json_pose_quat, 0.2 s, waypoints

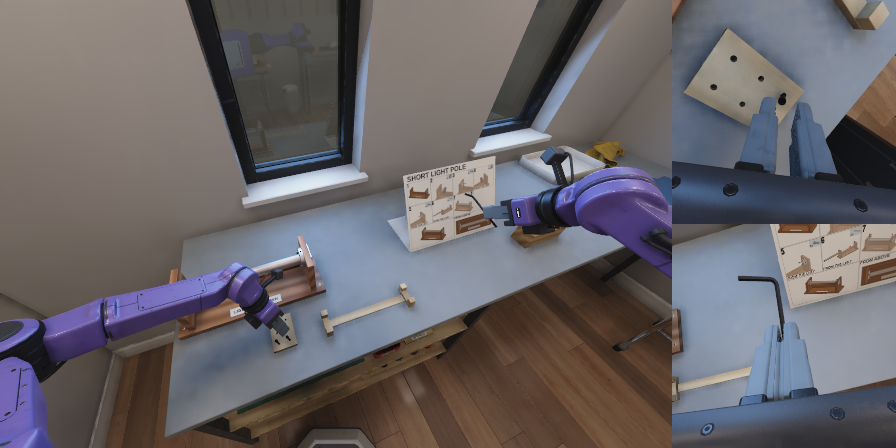R 532 -346 396, 68 18 -71, 25 -97 0, 3. L 408 155 70, -13 -35 -93, -61 -71 35, 16. Base. Head 0 45. Camera 131 0 758, 71 0 -71, 0 -100 0
{"right": {"position": [0.532, -0.346, 0.396], "rotation": [0.048, -0.916, -0.119, -0.379], "gripper": 0.003}, "left": {"position": [0.408, 0.155, 0.070], "rotation": [0.188, 0.925, -0.329, -0.002], "gripper": 0.016}, "base": [0.000, 0.000, 0.000], "head": [0.001, 0.785]}

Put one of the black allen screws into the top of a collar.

{"right": {"position": [0.532, -0.347, 0.396], "gripper": 0.000}, "left": {"position": [0.404, 0.151, 0.051], "rotation": [0.198, 0.923, -0.330, -0.017]}}
